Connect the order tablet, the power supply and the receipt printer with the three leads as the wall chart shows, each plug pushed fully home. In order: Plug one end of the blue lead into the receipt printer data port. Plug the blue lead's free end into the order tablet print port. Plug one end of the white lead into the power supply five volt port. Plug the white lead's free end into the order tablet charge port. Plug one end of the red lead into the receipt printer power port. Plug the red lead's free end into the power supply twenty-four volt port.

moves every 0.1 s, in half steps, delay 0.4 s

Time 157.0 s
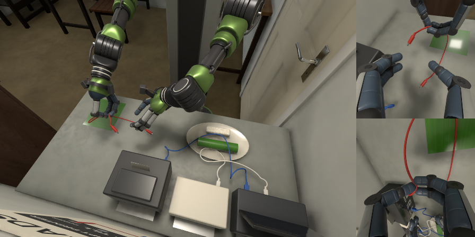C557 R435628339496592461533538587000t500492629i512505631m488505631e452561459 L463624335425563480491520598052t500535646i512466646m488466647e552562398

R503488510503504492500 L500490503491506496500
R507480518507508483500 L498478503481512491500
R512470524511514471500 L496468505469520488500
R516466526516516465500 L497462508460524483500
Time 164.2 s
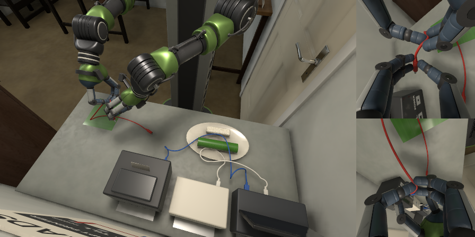C557 R439617348525594475556507582000t500492629i512505630m488505631e454560460 L443619337423561481538568563005t500512646i512490647m488489648e545562392

hold
hold
hold
hold
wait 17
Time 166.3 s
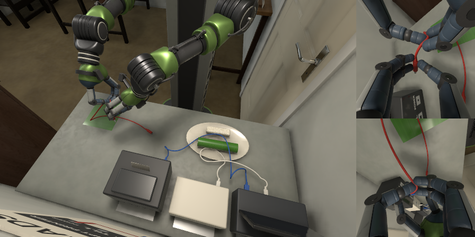C557 R439617348525594475556507582000t500492629i512505630m488505631e454560460 L443619337423561481538568563005t500512646i512490647m488489648e545562392

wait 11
Ri500496498
Rt500502498i500499499m500499498
Rt500496500i500506500m500506500
Rt500491500i500511500m500511500
Rt500490501i500512501m500512501
Rm500508500
Ri500504500
hold
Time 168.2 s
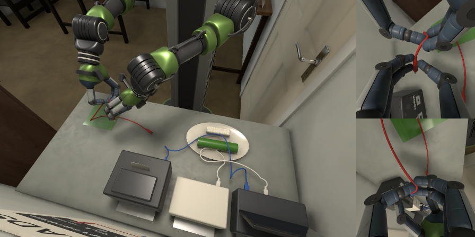C557 R439617348525594475556507582000t500492629i512506630m488506630e454560460 L443619337423561481538568563005t500512646i512490647m488489648e545562392

hold
hold
R500498503 L502500501
R498486506 L513504492496508492500
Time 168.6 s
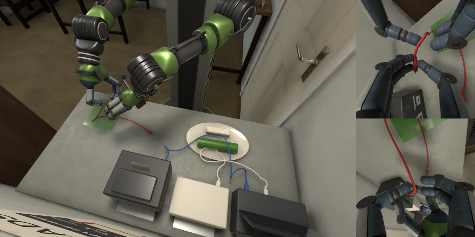C557 R439617348525594475556507582018t500482630i512517631m488517630e454560460 L443619337423561481538568563005t500512646i512490647m488489648e545562392

R493472510t500497500i500503500m500503500 L524512480492518484500
R489456512t500488500i500511500m500512500 L538518468486532475500
R488446513502502501500t500485501i500515501m500516501 L545524461482542467500
R488450513 L548524458478548462500
R492458511m500507501 L548526458478550459500
R494474508i500503501 L548526458476550458500
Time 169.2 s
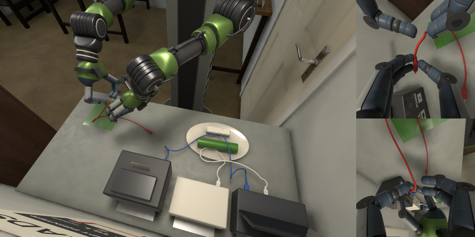C557 R439615349525594475556507582021t500480630i512519630m488518630e455560461 L445621335425564484546568558005t500512646i512490647m488489648e544562391

Rt500499500 L547526460476550458500
R500494503 L544528460476550458500
L542532463476550458500
L536538464476550458500
